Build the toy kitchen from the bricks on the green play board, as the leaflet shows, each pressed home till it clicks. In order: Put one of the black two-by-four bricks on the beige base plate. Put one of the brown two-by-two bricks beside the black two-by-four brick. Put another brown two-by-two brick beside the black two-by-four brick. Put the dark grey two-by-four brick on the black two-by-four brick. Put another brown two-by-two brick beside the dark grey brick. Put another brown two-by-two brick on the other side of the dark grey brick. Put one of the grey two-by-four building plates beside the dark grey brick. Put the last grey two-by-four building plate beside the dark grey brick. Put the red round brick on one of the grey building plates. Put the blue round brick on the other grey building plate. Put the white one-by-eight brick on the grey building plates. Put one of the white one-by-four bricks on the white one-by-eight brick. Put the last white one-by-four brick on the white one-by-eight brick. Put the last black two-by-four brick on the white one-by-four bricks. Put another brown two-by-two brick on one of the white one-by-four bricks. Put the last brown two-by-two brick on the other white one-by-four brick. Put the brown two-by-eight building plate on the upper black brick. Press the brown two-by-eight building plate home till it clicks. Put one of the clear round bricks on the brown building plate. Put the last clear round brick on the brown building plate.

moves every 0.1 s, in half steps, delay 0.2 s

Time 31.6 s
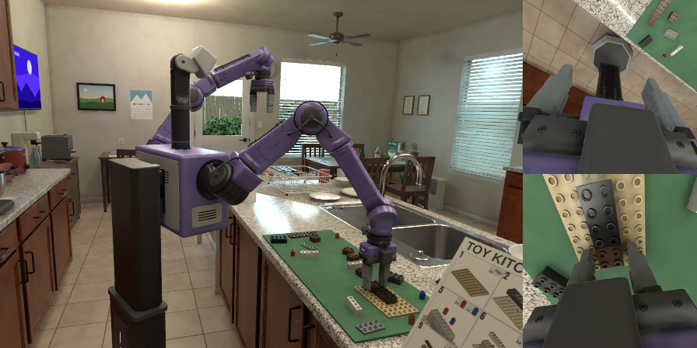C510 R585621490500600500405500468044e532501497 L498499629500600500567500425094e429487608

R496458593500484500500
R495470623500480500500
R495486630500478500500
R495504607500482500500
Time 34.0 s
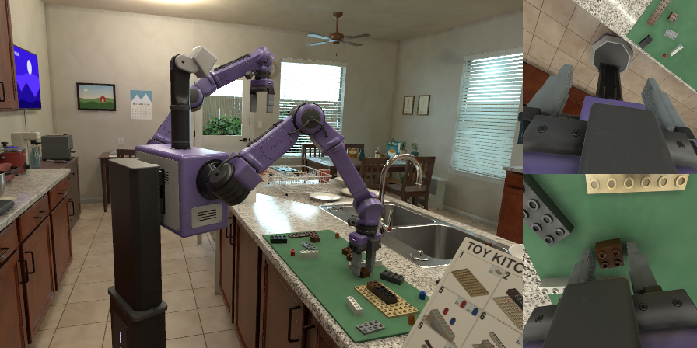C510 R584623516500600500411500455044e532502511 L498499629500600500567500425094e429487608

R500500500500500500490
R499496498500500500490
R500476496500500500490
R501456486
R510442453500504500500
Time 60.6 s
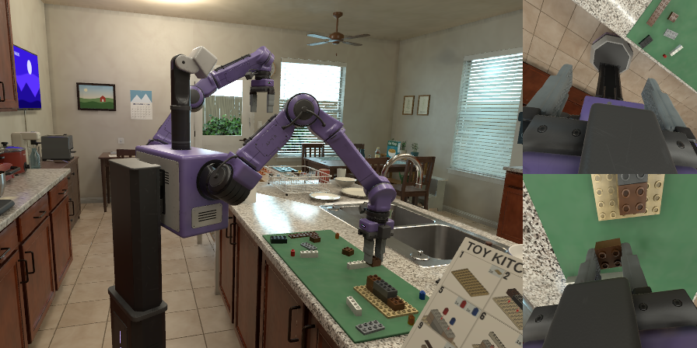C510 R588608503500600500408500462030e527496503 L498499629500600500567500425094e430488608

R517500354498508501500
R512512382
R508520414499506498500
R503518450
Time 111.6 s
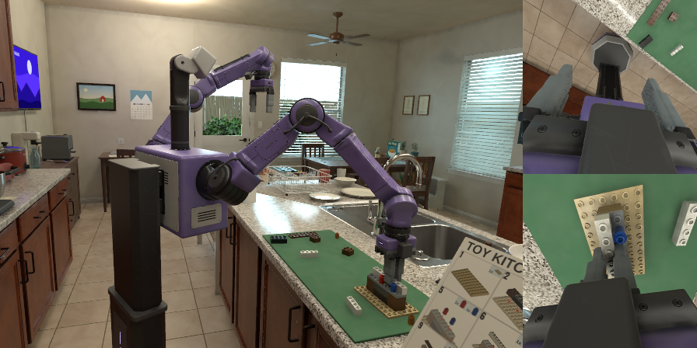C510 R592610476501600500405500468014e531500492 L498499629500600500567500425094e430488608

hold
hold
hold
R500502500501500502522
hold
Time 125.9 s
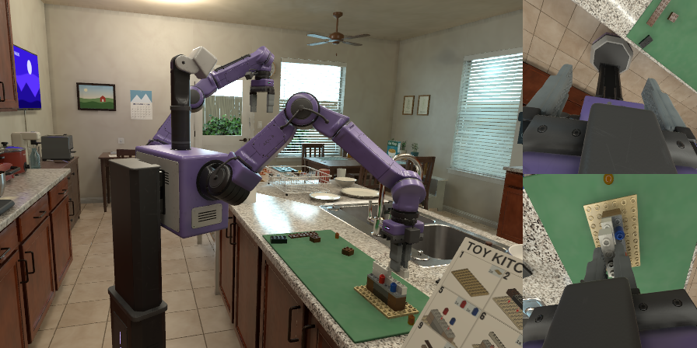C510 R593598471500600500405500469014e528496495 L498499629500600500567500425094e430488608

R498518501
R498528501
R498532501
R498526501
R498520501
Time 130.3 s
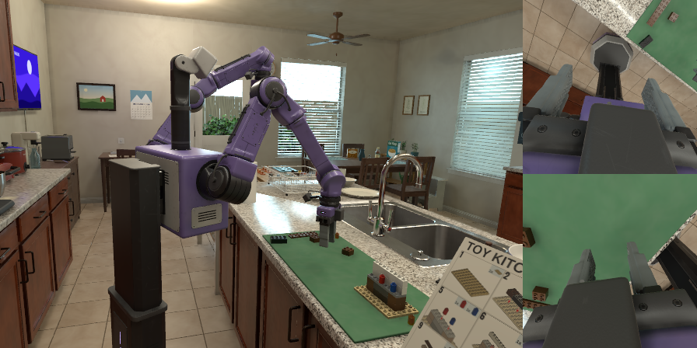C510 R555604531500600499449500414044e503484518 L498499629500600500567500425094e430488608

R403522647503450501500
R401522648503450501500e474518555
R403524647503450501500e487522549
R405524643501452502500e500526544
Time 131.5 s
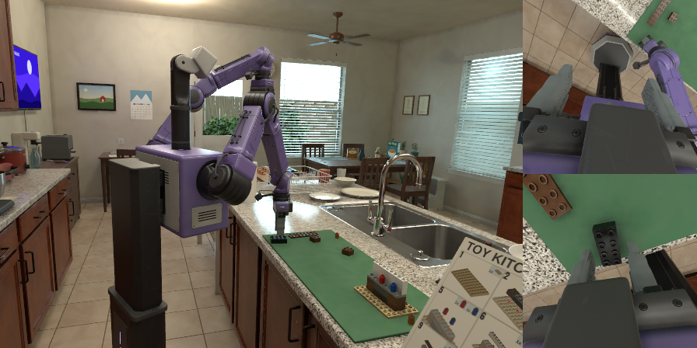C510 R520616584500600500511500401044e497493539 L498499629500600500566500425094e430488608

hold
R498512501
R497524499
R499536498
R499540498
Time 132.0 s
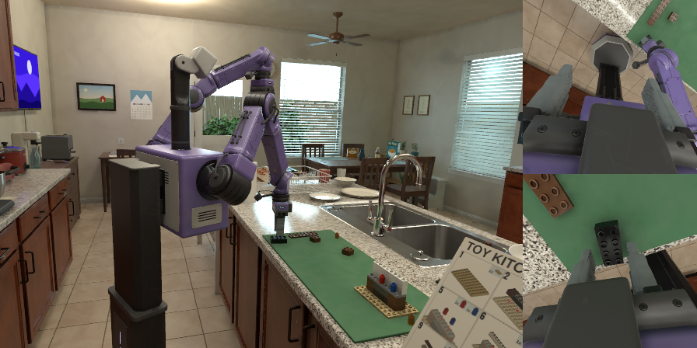C510 R519616585500600500511500401044e497494540 L498499629500600500567500425094e430488608

R500532500
hold
hold
hold
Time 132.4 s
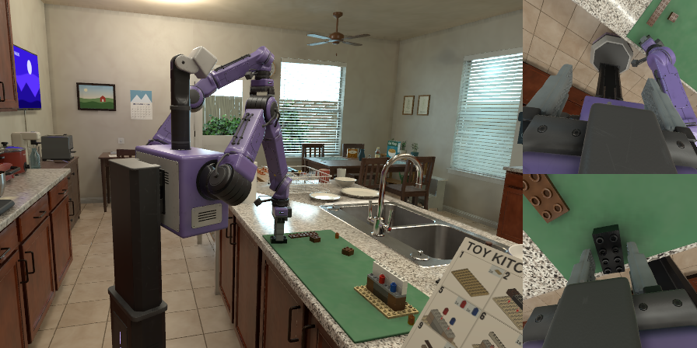C510 R519622585500600500511500401044e499497543 L498499629500600500567500425094e430488608

R499500498
hold
R500500500500500500460
R500500500500500500460
R500500500500500500460
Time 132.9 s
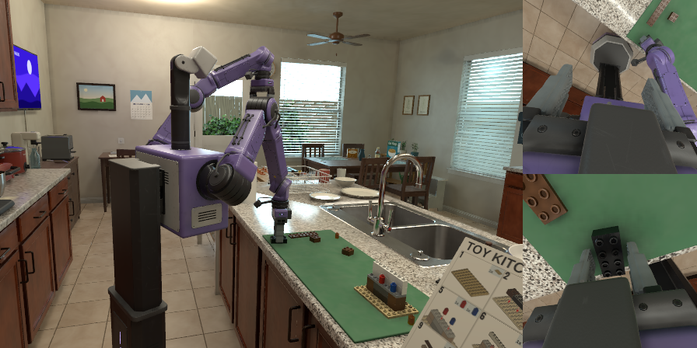C510 R519623584500600500511500401044e499497543 L498499629500600500567500425094e430488608

hold
R499496498
R501474495
R510448485500502500500
R534432450500516500500
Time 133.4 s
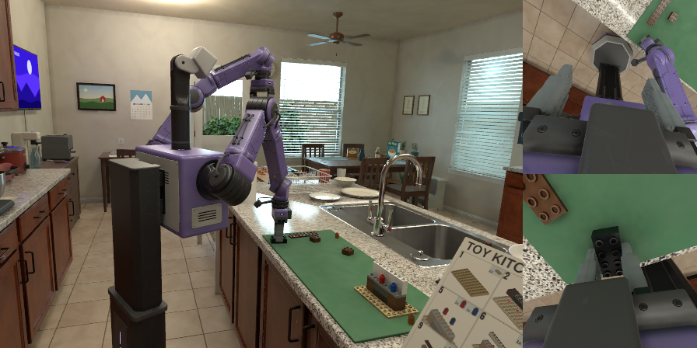C510 R519623584500600500511500401030e499497543 L498499629500600500567500425094e430488608

R558432413500532500500
R579444377500546500500
R591456359498552501500
R596466351498554501500
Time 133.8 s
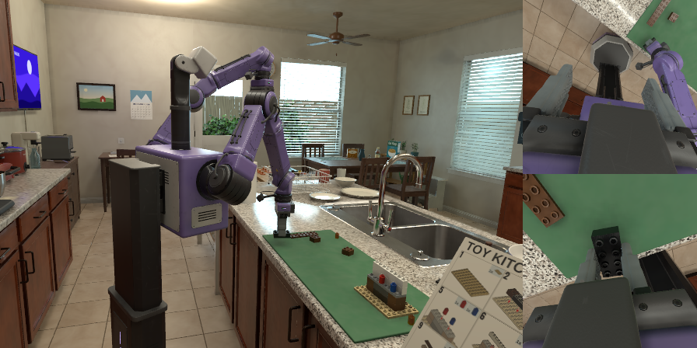C510 R523614579500600500505500400030e498491536 L498499629500600500567499425094e430488608

R598470350497556499500
R599472348497556499500e523480420
R599472348499556498500
R599472345499556498500
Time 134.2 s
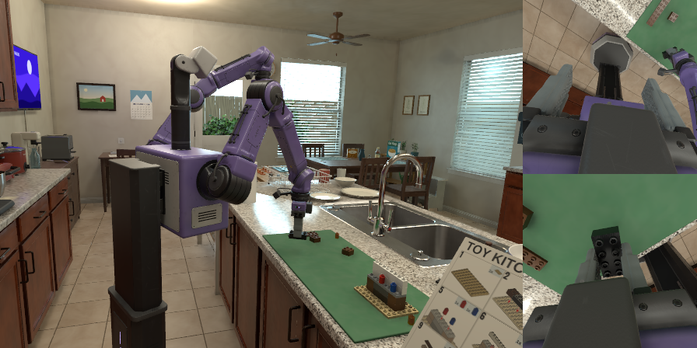C510 R537608557499600501477501403030e501485522 L498499629500600500567500425094e430488608

R599472345497556499500
R599472345497556499500
R600472347497556499500
R600472347497556499500
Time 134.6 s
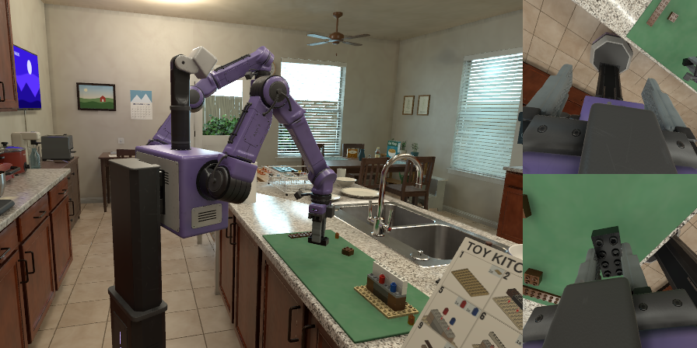C510 R552604534500600501450501413030e505483510 L498498629501600500567499425094e430488608

R602472346497556499500
R601472344497556499500
R601472344499556498500
R598478350499554498500e551530452
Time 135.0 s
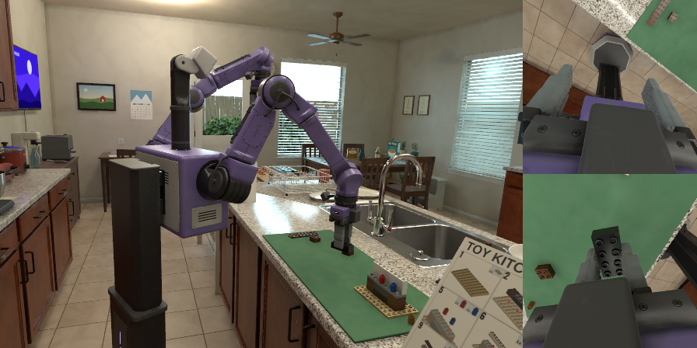C510 R567599512500600501427500432030e510484502 L498499629500600500567499425094e430488608

R591484362497550499500e553534453
R573500388497542499500e552536463
R553514416497532499500
R532518451
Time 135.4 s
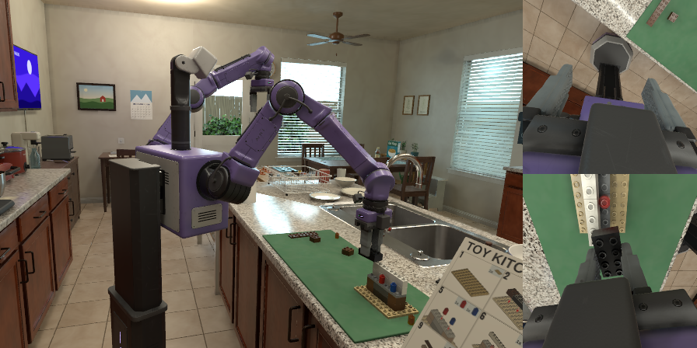C510 R582596489500600501411500455030e517488495 L498498629500600500567500425094e430488608

R515512475499510498500
hold
hold
hold
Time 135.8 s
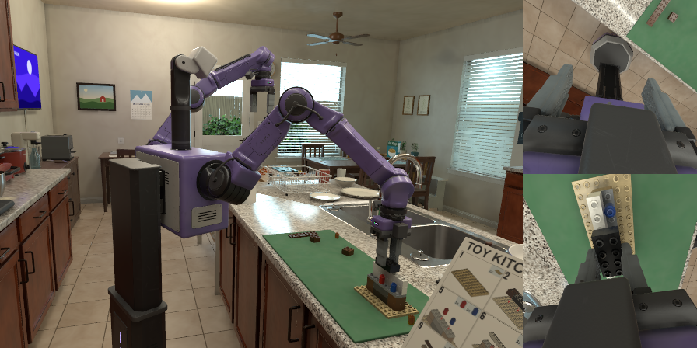C510 R589598479500600500405500468030e523492491 L498499629500600500567500425094e430488608

hold
R500502500
R500504500
R498506501
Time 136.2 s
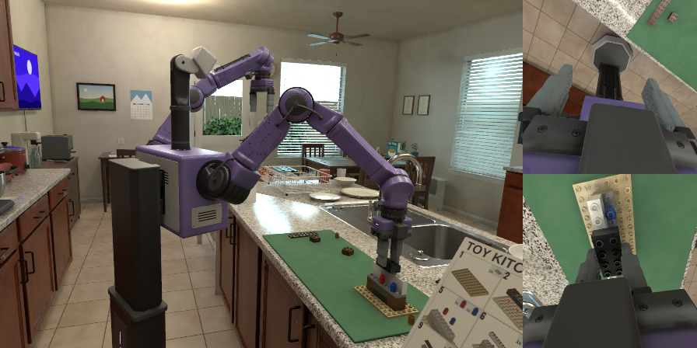C510 R589598478500600500405500468030e523493491 L498498629500600500567500425094e430488608

R498506501
R498508501
R500508500
hold
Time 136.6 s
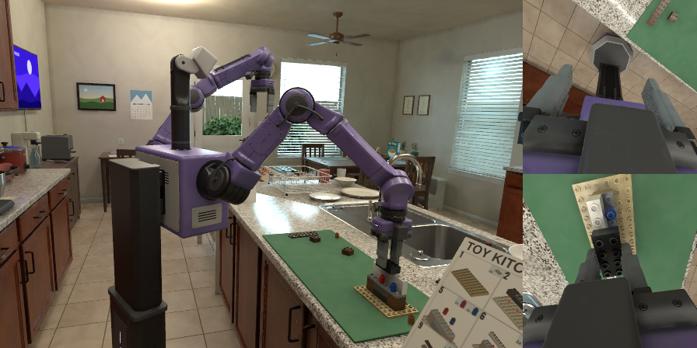C510 R589599478500600500405500468030e523493491 L498499629500600500567500425094e430488608

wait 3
R500508500
R500514500
R500518500
R500522500
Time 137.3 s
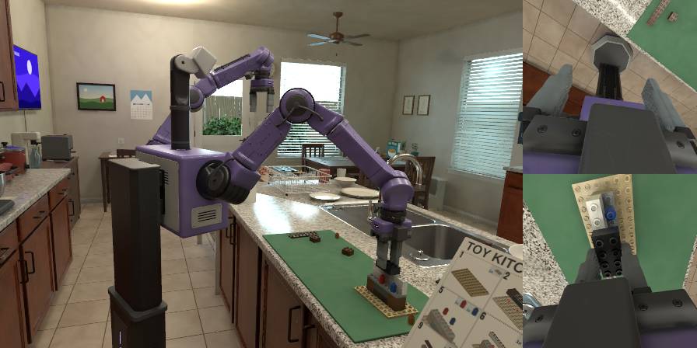C510 R589599478500600500405500468030e524493491 L498498629500600500567500425094e430488608

hold
hold
R499510498
R499504498
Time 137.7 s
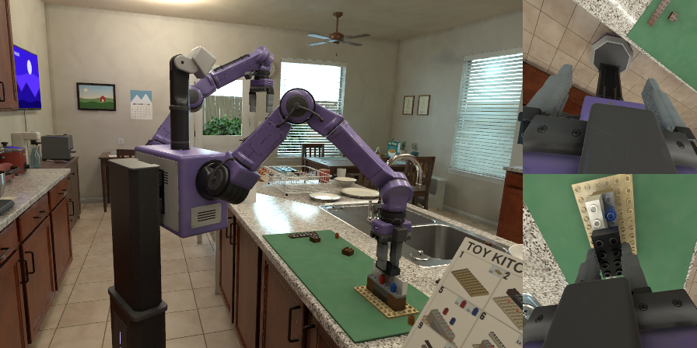C510 R589600478501600501405501468030e524494491 L497498629501600500567499425094e430488608

R499502498
hold
R500502500498500501500
hold
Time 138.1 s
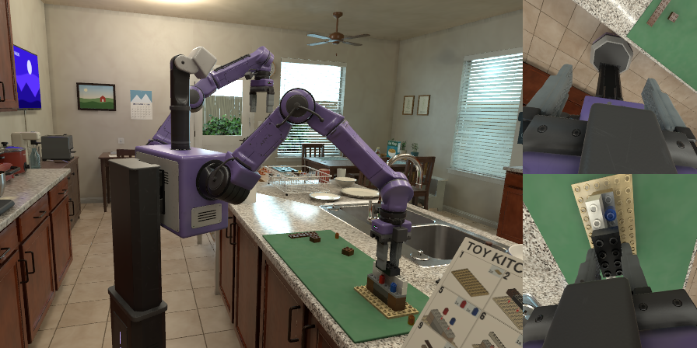C510 R589600478500600501405501468030e524493491 L498499629500600500567500425094e430488608

hold
hold
R500504500498500501514
hold
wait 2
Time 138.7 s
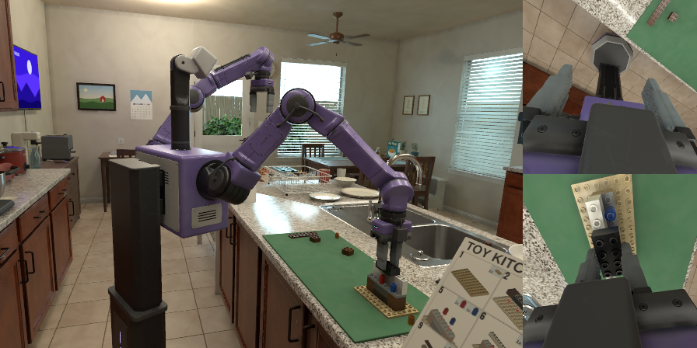C510 R589600478500600500405500468043e524493491 L498498629500600500567500425094e430488608

R500494500
R499472505
R498452517500496500500
R495450559500490500500
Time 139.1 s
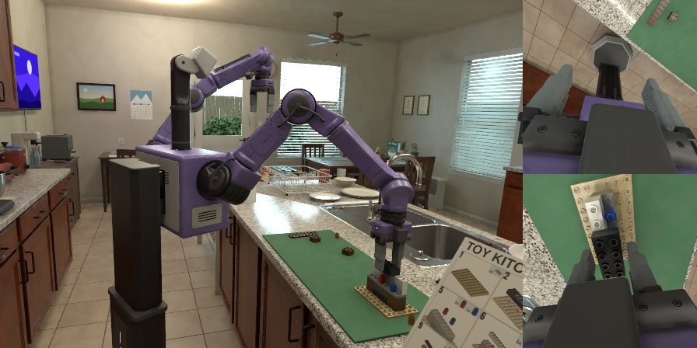C510 R589600478500600500405500468044e524494492 L498499629500600500567500425094e430488608

R491466605500484500500
R489494643500480500500
R488520662500476500500
R486538670500476500500
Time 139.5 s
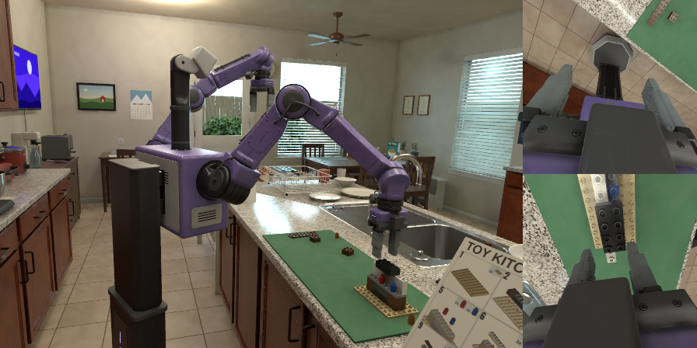C510 R588594488500600500407500464044e521491495 L498498629500600500567500425094e430488608

R486548670501476502500
R486550670503476501500
R486552670503474501500
R487550672502474499500
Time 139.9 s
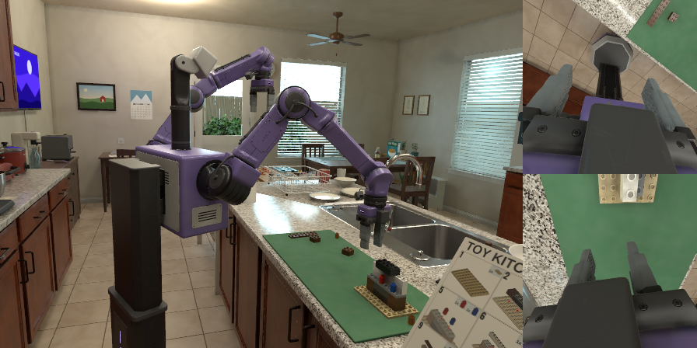C510 R586599513500600499412499452044e521491507 L498499629500600500567500425094e430488608

R486552670502476499500
R487550665502476499500
R486550651502478499500
R490548622502482499500
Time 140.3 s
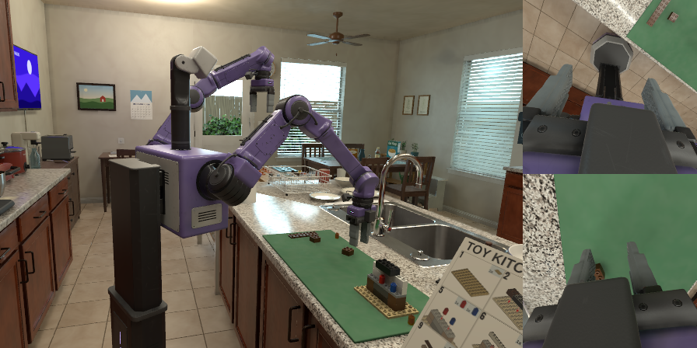C510 R584607539500600499419500441044e523497520 L498498629500600500567500425094e430488608

R492546586502486499500
R497534550
hold
hold
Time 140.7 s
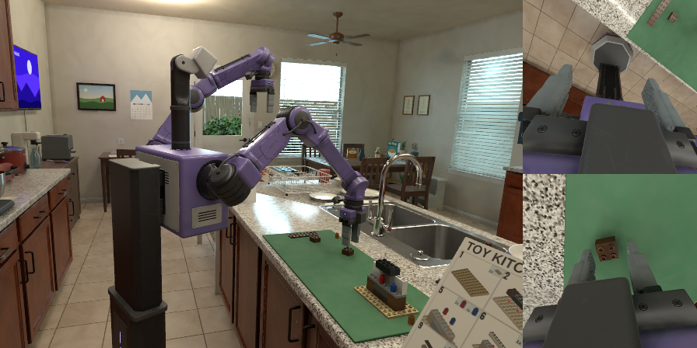C510 R583614557500600499425500433044e524504530 L498499629500600500567500425094e430488608

hold
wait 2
R496510500
R494522501
R494536501
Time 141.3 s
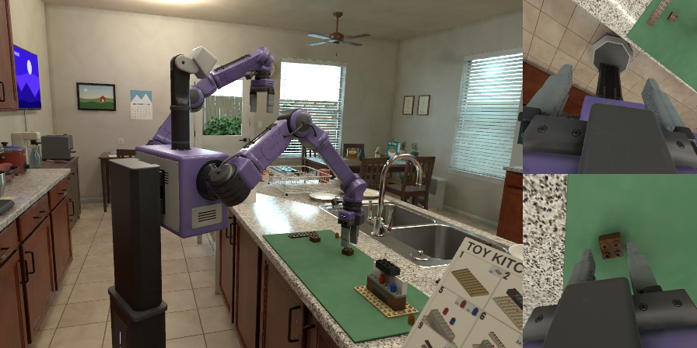C510 R583616559500600500426500433044e525506532 L498499629500600500567500425094e430488608

R497540502
R498532501
hold
hold
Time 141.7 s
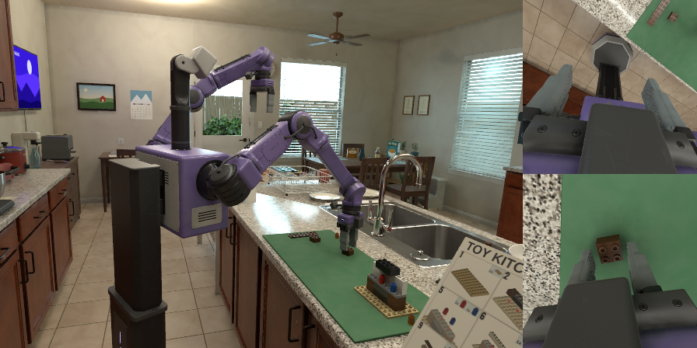C510 R582621560500600500426500433044e526509533 L498499629500600500567500425094e430488608

hold
hold
hold
R500500500500500500460
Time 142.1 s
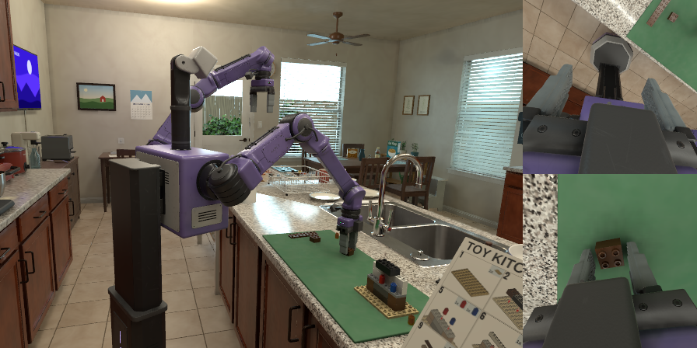C510 R582622560500600500426500433044e527510534 L498499629500600500567500425094e430488608

R500500500500500500460
R500500500500500500464
hold
R499496498
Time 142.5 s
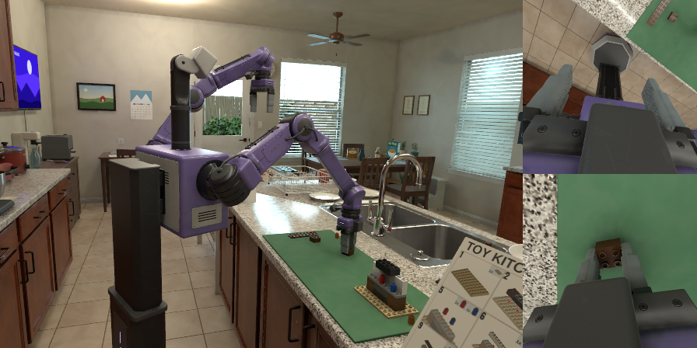C510 R582622560500600500426500433031e527510534 L498499629500600500567500425094e430488608

R501474495
R502448483500502500500
R503424445500510500500
R503416401500518500500
R504420361501524502500e478430415
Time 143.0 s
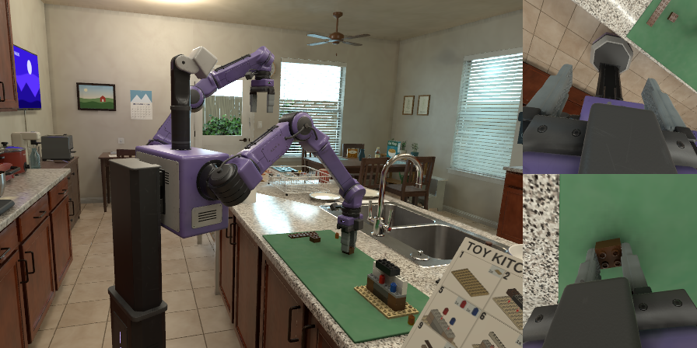C510 R582620559500600500426500433030e526508533 L498499629500600500567500425094e430488608

R506428339499528503500e481436407
R507436329499530503500
R507442325498530501500
R504444324498530501500
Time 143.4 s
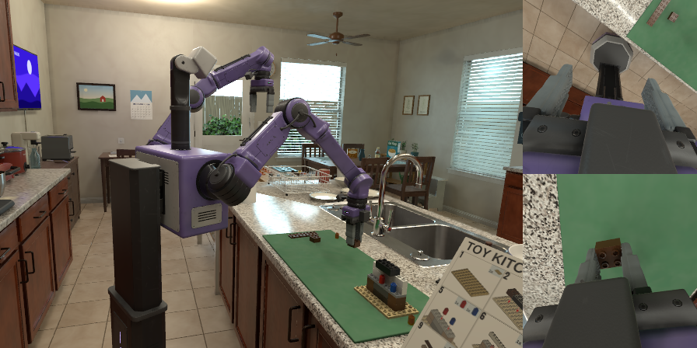C510 R583606538500600501418501442030e522495518 L498498629500600500567499425094e430488608

R505444326498530501500
R503446331498528501500
R505452342498528501500
R505470370498522501500
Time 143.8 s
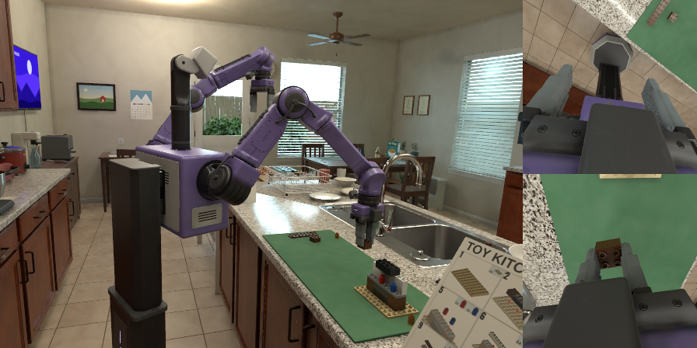C510 R584598515500600501411501454030e519490508 L498499629500600500567500425094e430488608

R504490403498518501500
R502500441
hold
hold
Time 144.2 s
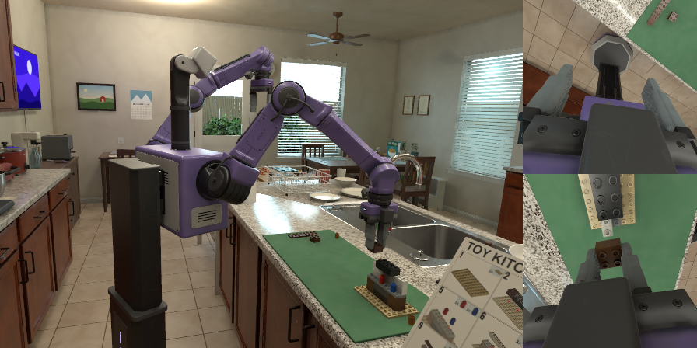C510 R585593494500600501406500466030e517488499 L498498629500600500567500425094e430488608

hold
R499500498
hold
R500502500
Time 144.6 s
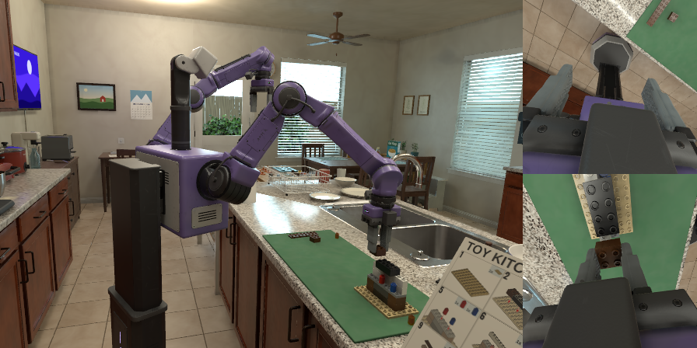C510 R585593490500600500405500468030e518489498 L498499629500600500567500425094e430488608

R500510500
R500520500
R499530498
R501534497
R501528497
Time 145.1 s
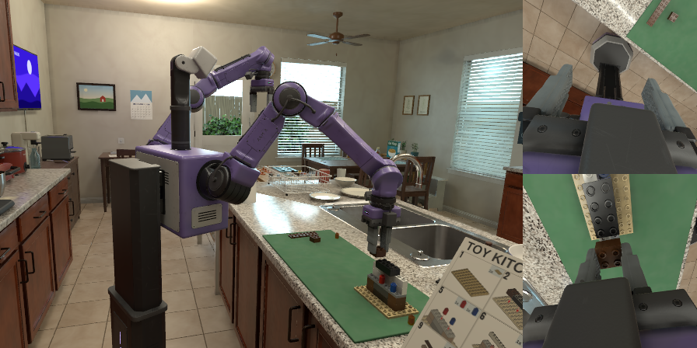C510 R585594490500600500405500469030e518489498 L498499629500600500567500425094e430488608

R499520498
R500518500
R500520500
R500518500
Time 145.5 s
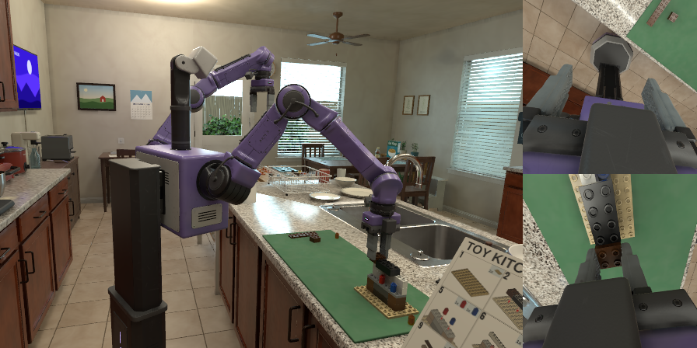C510 R585599490500600500405500469030e521491498 L498499629500600500567500425094e430488608

hold
R500506500500500500500
R500504500
hold
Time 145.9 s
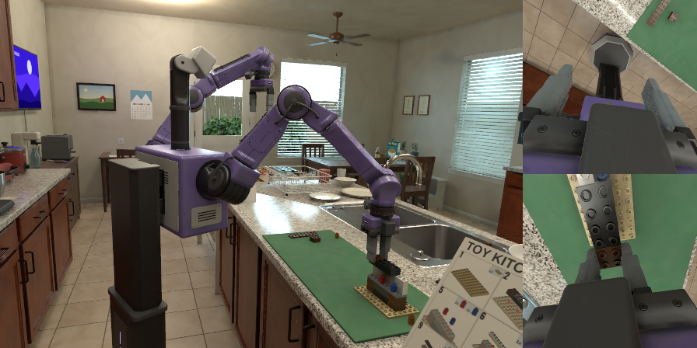C510 R585600490500600500405500469030e522491498 L498498629501600500567499425094e430488608

hold
hold
R500500500
hold
hold
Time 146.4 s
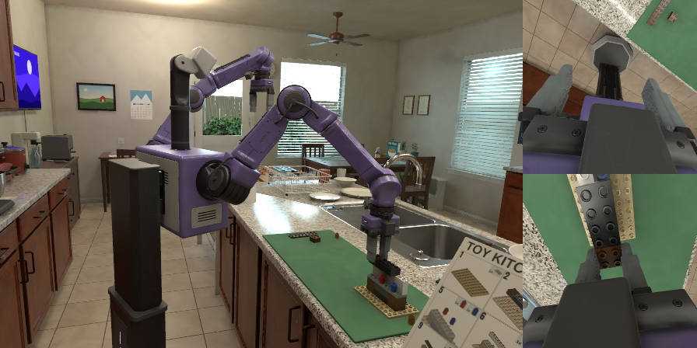C510 R585600490500600500405500469030e521491498 L498499629500600500567500425094e430488608

hold
R502500499500500500514
hold
hold
R500500500
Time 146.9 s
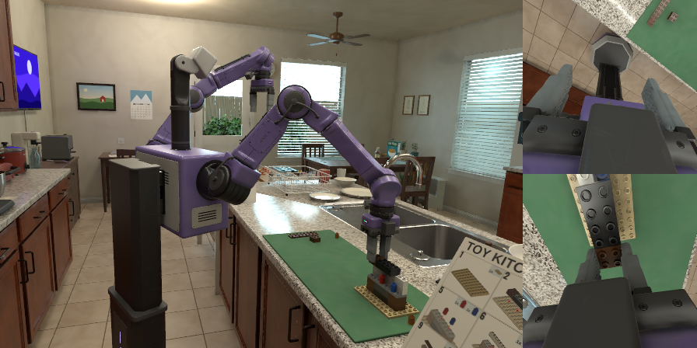C510 R585600490500600500405500469044e521491498 L498499629500600500567500425094e430488608

R498498501
R498482504
R496460509
R487452545500498500500
R473458590500496500500
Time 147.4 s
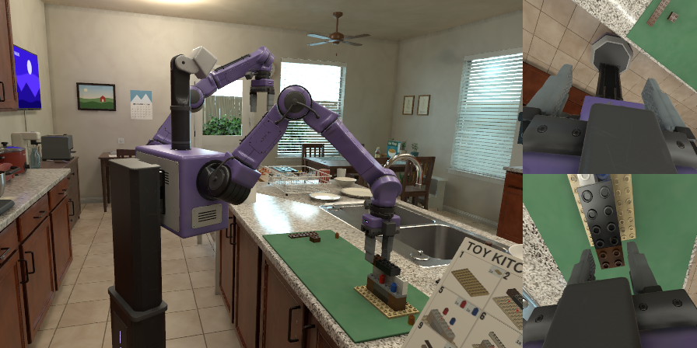C510 R585600490500600500405500469044e521491498 L498499629500600500567500425094e430488608

R462482629500494500500
R458506650500492500500
R455524658500492500500
R455534661500492500500
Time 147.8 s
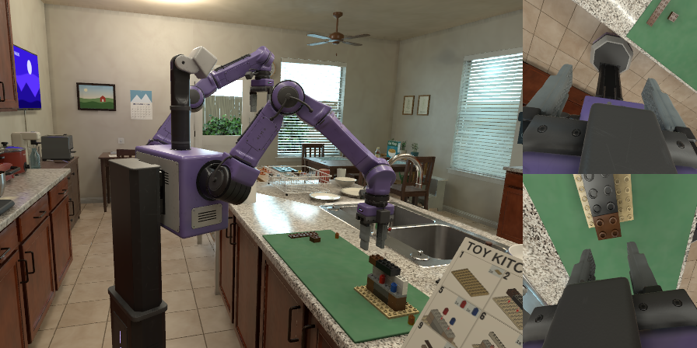C510 R582593503500600500406500467044e514487506 L498498629500600500567500425094e430488608

R455536661501492502500
R452538660501492502500
R452538660503492501500
R453538662502492499500
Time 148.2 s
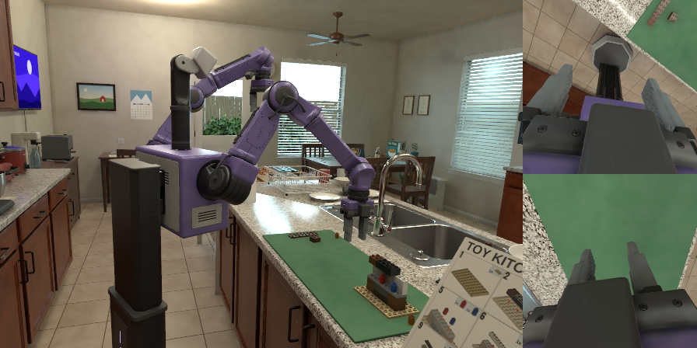C510 R575598527500600499407500463044e512489519 L498499629500600500567500425094e430488608

R453538662502492499500
R454538663502492499500
R453538662501492502500
R453538662501492502500
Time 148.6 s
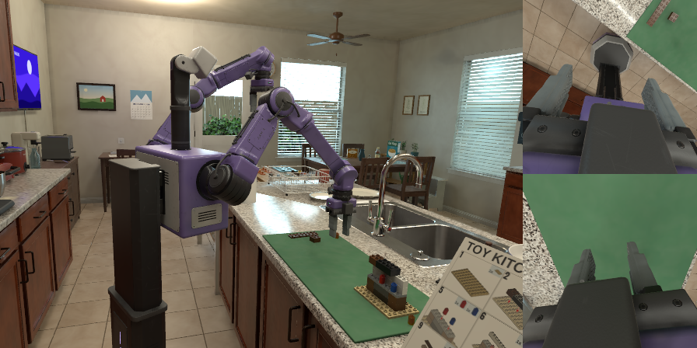C510 R569603549500600499409500459044e510492529 L498499629500600500567500425094e430488608

R454538656e500550560
R457538648503494501500e509550548
R464538621503494501500e519544533
R475538589e520540526
